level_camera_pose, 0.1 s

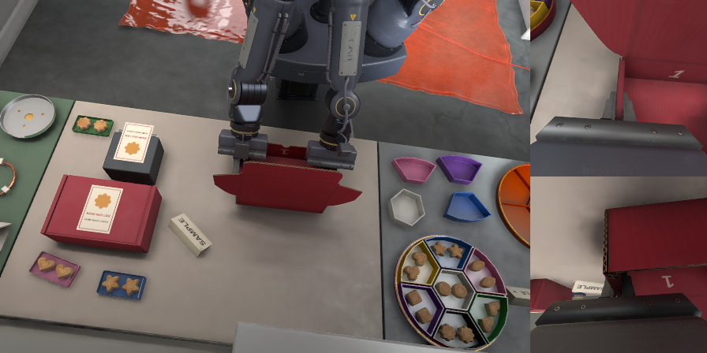R -6 780 351, -6 77 -63, 100 0 -10, 8. L 201 788 335, -6 78 -63, -100 0 10, 8. Base. Camera 811, 7 90 42, 100 -7 0
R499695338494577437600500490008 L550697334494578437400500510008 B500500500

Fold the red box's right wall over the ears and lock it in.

R499697337493578437599500489007 L551698334493578437401500511000
